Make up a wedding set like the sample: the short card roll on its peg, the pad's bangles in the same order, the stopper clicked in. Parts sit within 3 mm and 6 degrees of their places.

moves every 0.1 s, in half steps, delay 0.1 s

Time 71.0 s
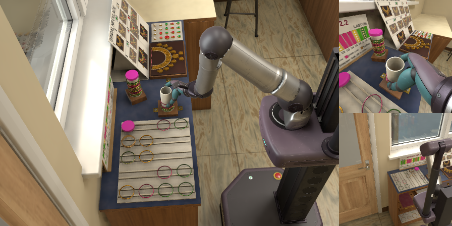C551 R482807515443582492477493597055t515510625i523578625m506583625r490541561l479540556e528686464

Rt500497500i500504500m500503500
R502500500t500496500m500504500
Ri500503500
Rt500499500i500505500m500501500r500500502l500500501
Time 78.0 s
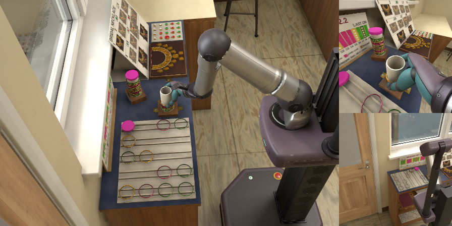C551 R482808515443582492477493597055t516510625i523578625m506582625r490541562l479540556e527686463

R502502500t500496500i500504500m500504500
Ri500504500
Rt499499500i500507500r500500501l500500501
Ri500505500m500501500r500500502l500500502
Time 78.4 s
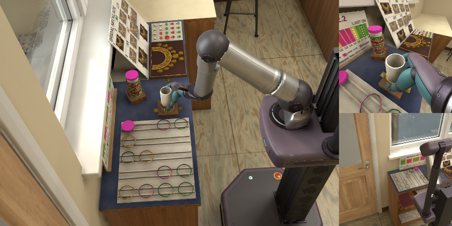C551 R482809515443582492477493597062t516507625i523581625m506585625r490541562l479540556e526688464

Rl500499502
R502478500t500498500i500504500m500503500r500500502l500500502
R502442500r500500502l500500501
R502404500l501500501
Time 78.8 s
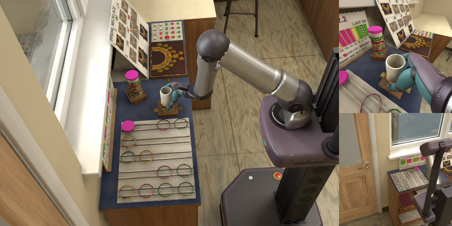C551 R482807515443582492477493597066t515506625i524587625m506587625r490541565l478540559e527687463

R504376498500496500500
R507366488500490500500
R510366469500484500500
R515384443500480500500
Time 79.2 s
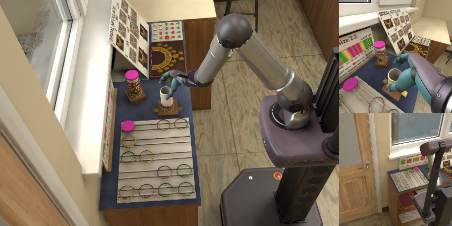C551 R483787514444582490474493596069t515505625i524589625m507588625r491541566l479539559e541672461

R521410413500480500500
R526448388500480500500
R529484374500478500500
R529516370500478500500
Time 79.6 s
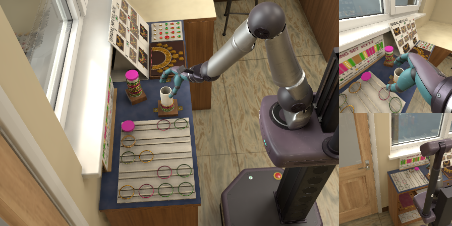C551 R486772498445582484463493592069t515505625i524589625m507588625r491541566l479539559e561659454

R529536372500478500500e498504458
R527552376500478500500e473516455
R527562380500478500500e453526453
R527570382498480500500
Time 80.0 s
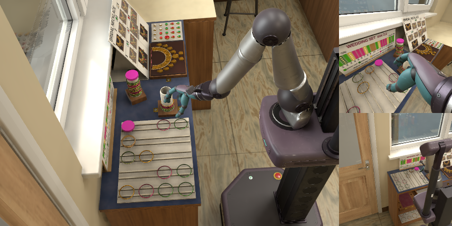C551 R491779476448582477451492587069t515505625i524589625m507588625r491541566l479539559e563659447

R526574384498480502500
R526578388498478502500
R526582392500478500500
R524584394500478500500
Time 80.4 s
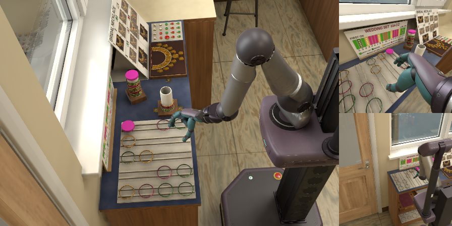C551 R496792456450582471441492580069t515505625i524589625m506588625r491541566l479539559e551666437

R522588399500480500500
R521586409498482500500
R520578427
R513556451e469564448
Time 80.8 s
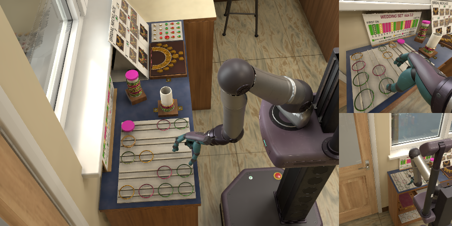C551 R499807438454582466432492573069t515505625i524589625m506588625r491541566l479539559e538681424

R509532475e486538467
hold
hold
hold
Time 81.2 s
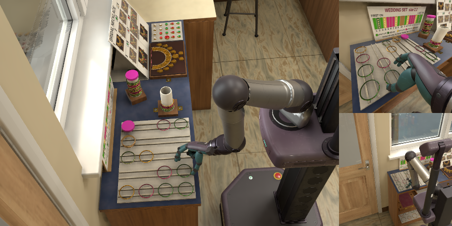C551 R501813433455582465431493572069t515505625i524589625m506588625r491541566l479539559e534689417

R494510496
R487522491
R489532491
R494532496t500503500i500495500m500495500
R500524502
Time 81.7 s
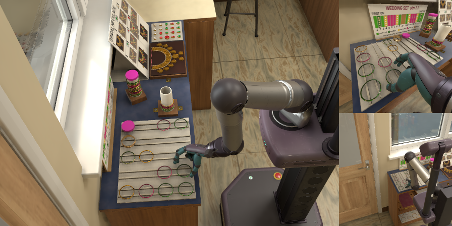C551 R499816432455582465431493572069t515505625i524589625m506588625r491541566l479539559e533692416

Rt500503500i500495500m500495500
R502504502t499503500i500495500m500496500
Rt499503500
Rt500503500
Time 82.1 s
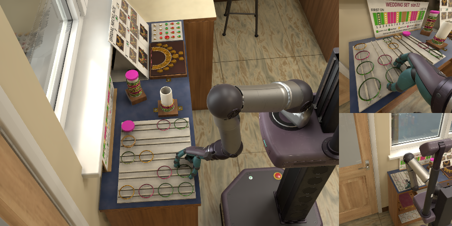C551 R499819432455582465431493572060t515508625i523583625m506583625r491541566l479539559e531696415

Rt500499500m500499500
Rt500502500i500499500m500498500r500500499l500500499
R500496504r499500498l500500498
R499478516t500503500i500499500r499500497l500500497
R496456534i500499500m500497500
R492440567500508500500r500500498
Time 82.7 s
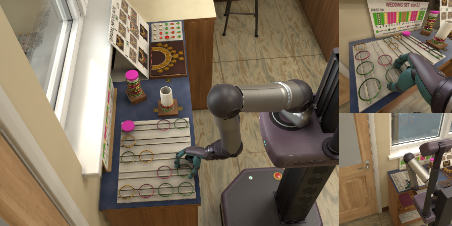C551 R498818432455582465431493572057t515509625i523580625m506582625r490541564l479540558e531695416

R487434593500516500500t500503500i500499500
R482436611500522500500i500499500
R481438617500524500500e528438569
R481440621500526500500i500499500m500497499e532444564
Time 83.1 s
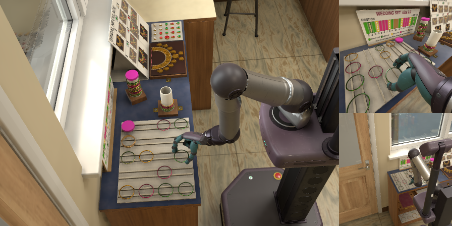C551 R496808446452582468436493577056t515509625i523579625m506581626r490540562l479539556e534684427

R481442621500526500500
R481444621500526500500
R481444623500524500500
R481446623500524502500
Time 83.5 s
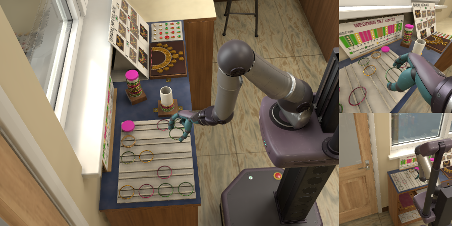C551 R492798467448582475448493585056t515509625i523578625m506581625r490540562l479539556e540674438

R481448625502526500500
R479452623502526500500
R479456625500526500500
R479464625500526500500
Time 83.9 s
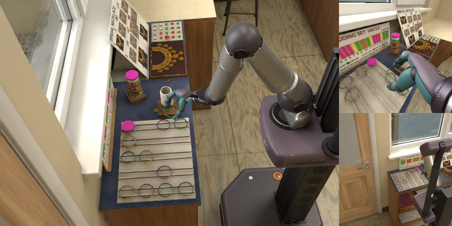C551 R488789488445582483462493592056t515509625i523578625m506581625r490540562l479539556e546668448

R481474623500524500500
R484494605500518500500e478516533
R488514579e468526534
R494520544500504500500e471524524
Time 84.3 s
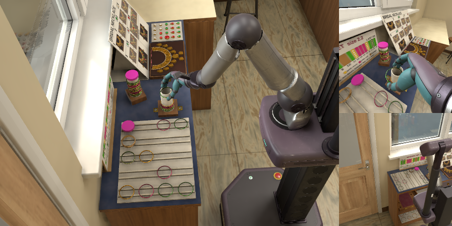C551 R484784509443582491475493597056t515509625i523578625m506581625r490540562l479539556e546668455

Re485512513
hold
hold
hold
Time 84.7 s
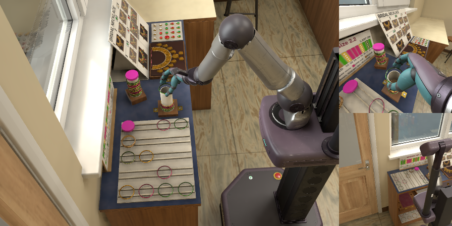C551 R483787515443582492477493597056t515509625i523578625m506581625r490540562l479539556e542671458

R502512502
R502526502t499504500
R502540502
R500546500
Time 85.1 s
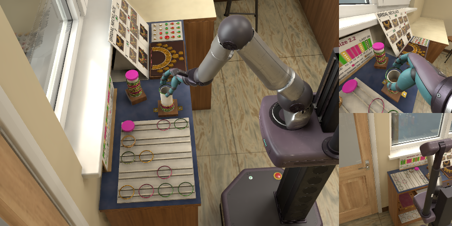C551 R483789515443582492477493597055t515509625i523578625m506581625r490540562l479539556e541672459

R502560500
R502572500
R502574500
R502564502t500503500m500498500
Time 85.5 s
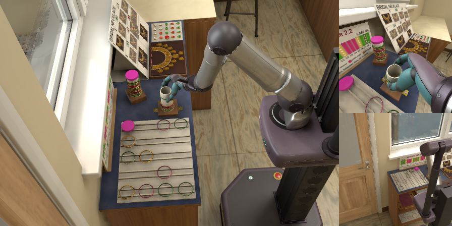C551 R483799515443582492476493597055t515509625i523578625m506581625r490540562l479539556e533679461

R502540500t500501500m500499500
R502520500t500499500i500501500m500501500
R502506500t500496500i500504500m500503500
Rm500503500
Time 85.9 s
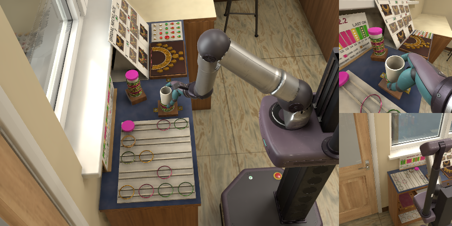C551 R483807515443582492477493597056t515509625i523578625m506582625r490540562l479539556e527687463

Rt500498500i500504500m500503500
Rt500501500i500505500r500500502l500500502
hold
R502492500t500499500i500505500m500503500r500500502
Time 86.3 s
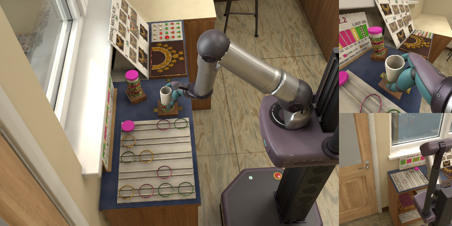C551 R483808515443582492477493597063t515506625i523583625m506585625r490540562l479539557e527687463

R502462500i500504500m500503500r500500502l500500502
R502424500r500500502
R496390494500494500500
R487376483500488500500
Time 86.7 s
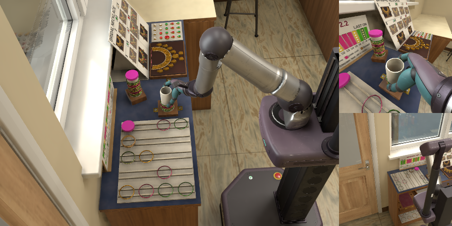C551 R482803515443582492477493597068t515506625i523589625m507588625r490540565l478539559e530682462

R464394458500480500500
R440426433500474500500
R419470414500470500500
R411504407500470500500e478516471
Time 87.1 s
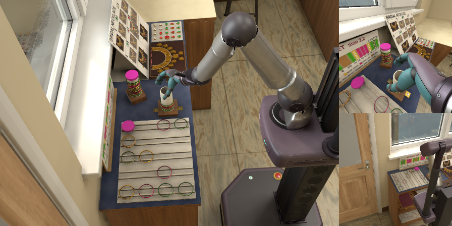C551 R477784509444582487467493594068t515505625i523589625m507588625r490540566l478539560e545669458

R411532405500468502500
R413548407500468502500
R417560411500468502500
R419568412500470500500
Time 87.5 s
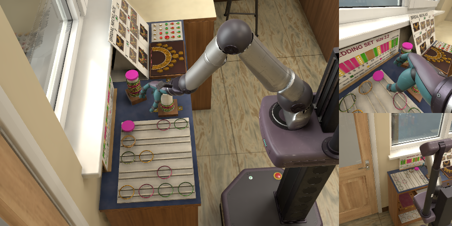C551 R462788492448582477450493586068t515505625i523589625m507588625r490540566l478539560e539673455

R423576418500470500500
R430582424500470500500
R445580441500478502500
R462570458500486502500
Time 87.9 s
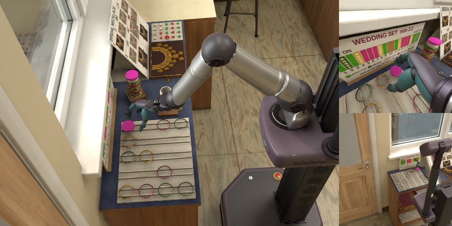C551 R448801477453582468435493576068t515505625i523589625m507588625r490540566l478539560e528684454

R481546477
hold
hold
R502500502500500500500
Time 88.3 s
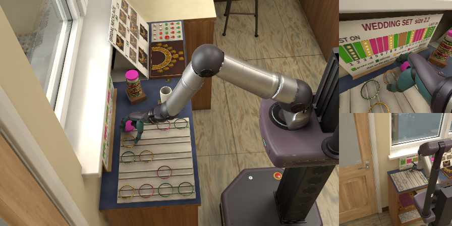C551 R443810471455582465431492572068t515505625i523589625m507588625r490540566l478539560e522693454

hold
R500502500
R494510492
R487520487
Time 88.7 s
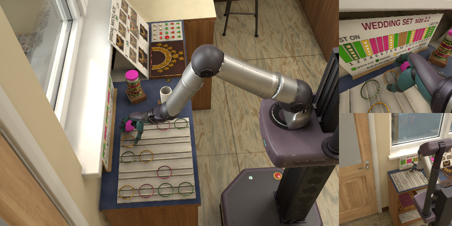C551 R443811471455582465431492572068t515505625i523589625m507588625r490540566l478539560e522693454

R487532487
R492534492t500503500i500495500m500495500
R498526498
R500514500i500495500m500495500e492516494
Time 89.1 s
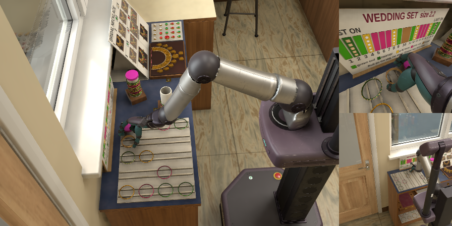C551 R441816469455582465431493572065t515506625i523586625m507586625r490540566l478539560e519698452

Rt500503500i500495500m500496500e496508494
hold
Rt500503500
Rt500499500m500499500
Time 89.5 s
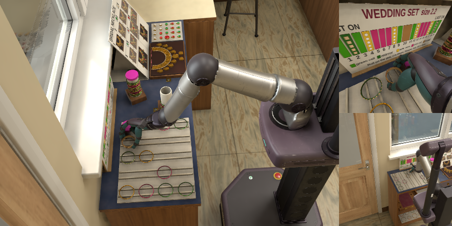C551 R441817469455582465431493572057t515509625i523580625m506582626r490540566l478539560e518699451

Rt500503500i500498500m500497500r500500499l501500499
R504494504t500504500r500500497l501500497
R513474511t500506500i500497500
R525448525500502500500m500496499r500500497
R547428547500512500500i500498500m500495499r500500497l500500498
R564420567500522500500l500500498
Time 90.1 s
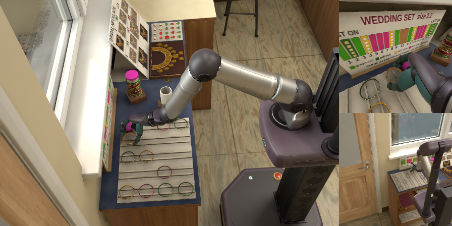C551 R443812472454582465431492572054t515510625i523577625m506581626r490540563l479539557e520696453

R579420580500530500500t500505499r500501498l500501498
R583422583498534500500r500501498l500501498
R585426585498534500500e558436495
R585428587500534500500i500499500r500501499
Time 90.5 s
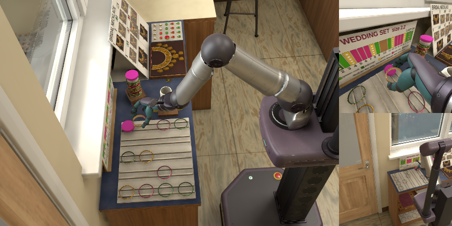C551 R455799485449582473445493583054t515510624i523577625m506581626r490541560l478540554e529683454

R587432589500534500500t500503500
R587434589500534500500i500501500m500496499r500500501l501500501
R589442591500534500500t499502500r500499502l501499502
R587454591500532500500m500497500r500499503l500499503
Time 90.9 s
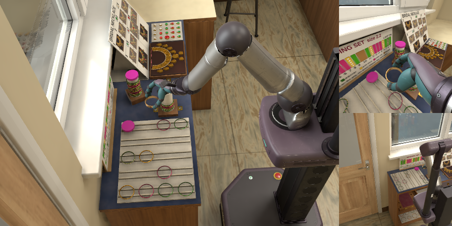C551 R470787501445582484463493592054t515510624i523577625m506581625r490541560l479540554e540673453

R575482578500526500500t499502500
R557506559500516500500t500503500r500500502
R534516534500508500500
Rt500504500
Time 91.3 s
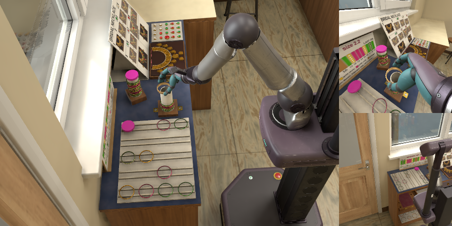C551 R482784514443582492476493597055t515509624i523577625m506581626r490541563l478539557e545669456

hold
Rr500500499
hold
R502502500
R502514500t500503500
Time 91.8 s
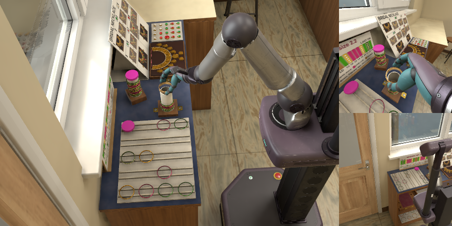C551 R483785515443582492477493597055t515510624i523577625m506581626r490541562l478539557e544669458

R500526500r500500501
R500538500
R500544500
R502558500
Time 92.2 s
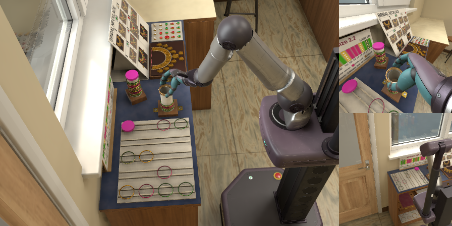C551 R482790515443582492477493597055t515510624i523577625m506581626r490541563l478539557e541672459

R502568500
R502570500e444558509
R502560500t500502500e452552507
R504540500t500501500m500499500
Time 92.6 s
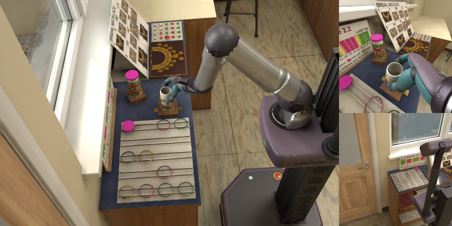C551 R482801515443582492477493597055t515510624i523577625m506581626r490541563l478539557e532680461

Rt500499500i500501500m500501500
R502506502t500497500i500504500m500504500
Rt500495500i500505500m500505500
R502500500t500496500i500505500m500505500
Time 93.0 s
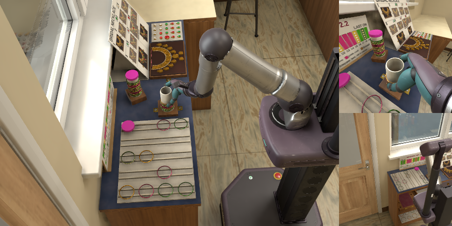C551 R483805515443582492477493597059t515508624i523580625m507584626r490541563l478539557e528685462

Rt501500500i500506500m500502500r500500501l500500501
Rt500502500i500504500r500500502l500500502
Rm500500499
Rt500501500r500500502
R502480500t500498500i500503500m500502500l501500501
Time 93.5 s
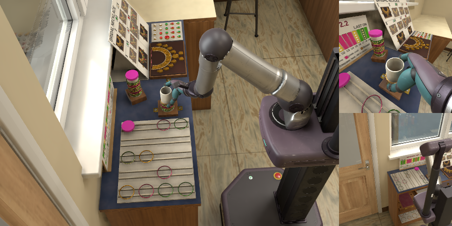C551 R483805515443582492477493597065t515507624i523586625m507587626r490541565l478539558e528685462

R502444500m500502500
R504406498500496500500
R508380494500486500500
R521380479500476500500
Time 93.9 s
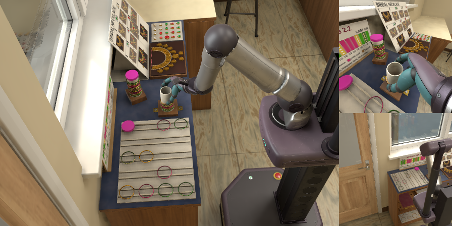C551 R482798515443582492476493597068t515505624i524589625m507588625r490541566l479539559e534679461

R536392456500468500500
R552438435500464500500
R562496420500460500500
R560554421500460500500
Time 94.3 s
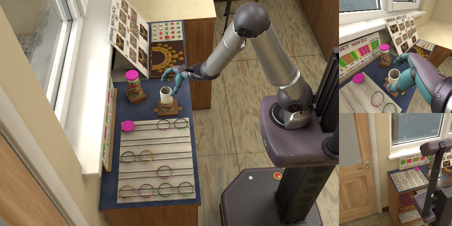C551 R488779508445582483461493592069t515505624i524589625m507589625r490541566l479539559e555663462

R550592431498460500500e426550544
R539614448498462500500
R528624462498462500500
R521620477498468500500
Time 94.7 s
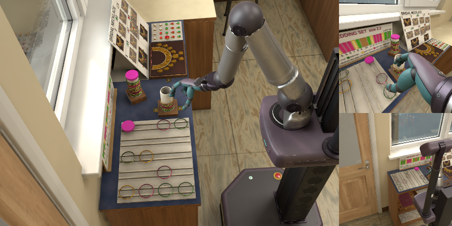C551 R497792496451582471441492580069t515505624i523589625m507589625r490541566l479539559e547669468

R513604487498476500500
R508576494500486500500
hold
R502514498
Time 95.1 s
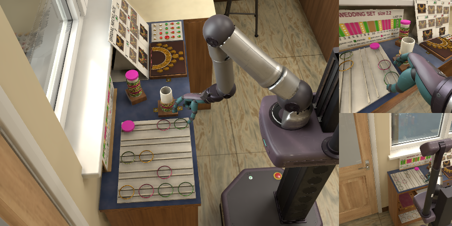C551 R499810492456582463429493570069t515505624i523589625m507589625r490541566l479539559e531687479

R502502500
hold
hold
R494510494
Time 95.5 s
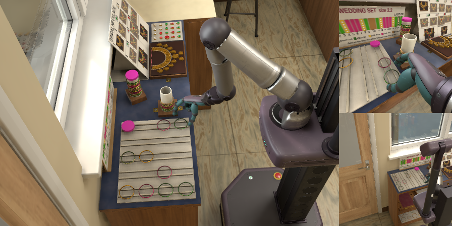C551 R500812492456582463428493569069t515505624i523589625m507589625r490541566l479539559e530689480

R487522489
R485534487
R492534492t500506500i500495500m500495500
R498526498
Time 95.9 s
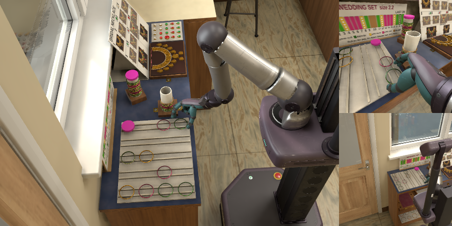C551 R497817490457582463428493569069t515505624i523589625m507589625r490541566l479539559e527692479

R502514500m500495500
Rt500504500i500495500m500496500
Ri500499500m500498500r500500499
Rr500500498l500500498
Rt500504500i500499500m500498500r500500497
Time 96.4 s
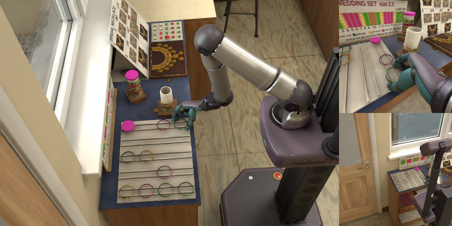C551 R497819490457582463428493569058t515510624i523583625m507583625r490541565l479539559e525696480

Ri500499500l500500497
R500496500r499500498
R500470500t500504500m500497500
R500440502500502500500i500499500
R500404504500514500500r500501499e560402455
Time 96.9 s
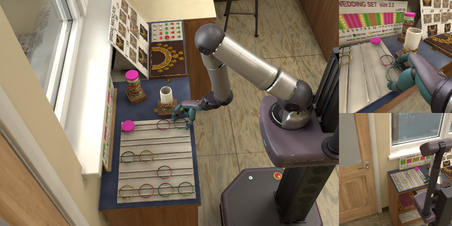C551 R497817490456582463428493569056t515511624i523582625m507584626r490540562l479539556e526695480

R498384508500528500500
R493374516500540500500
R486374529500544500500
R475386548498544500500
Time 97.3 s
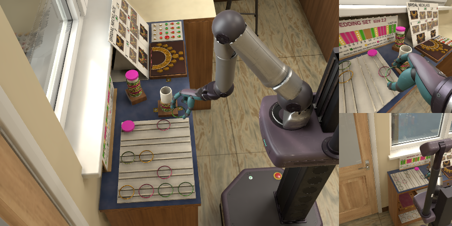C551 R496798493451582471440493580056t515511624i523581626m507584626r490541562l479539556e538676471

R464402566500544500500
R451438583500544500500
R447472591500542500500
R452512579500534500500
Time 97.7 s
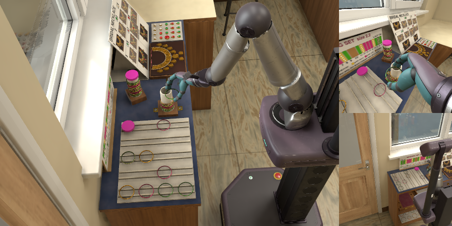C551 R489782505445582484464493593056t515511624i523581626m507584626r490541562l479539556e553664461

R467536558500524500500
R484536531
R495520514502506502500
hold
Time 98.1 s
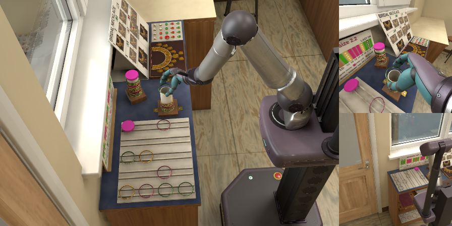C551 R483787514444582491476494597056t515511624i523581626m507584626r490541562l479539556e544669461

hold
hold
R504510500
R504522500
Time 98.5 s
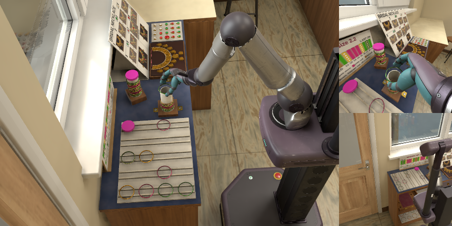C551 R483787515443582493477493597056t515511624i523581626m507584626r490541562l479539556e543670460

R504532500
R504538500
R502546500e460536506
R504554500e454544509
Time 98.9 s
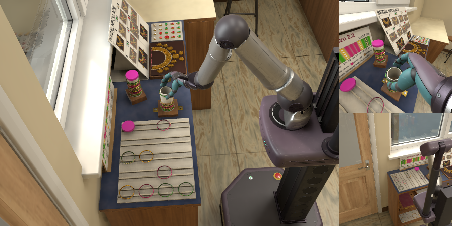C551 R483793515443582493477493597056t515511624i523581626m507584626r490541562l479539556e539673462

R502556500e454546509
R502548500t499503500
R502532500t500501500m500499500
R502516500t500499500i500501500m500501500
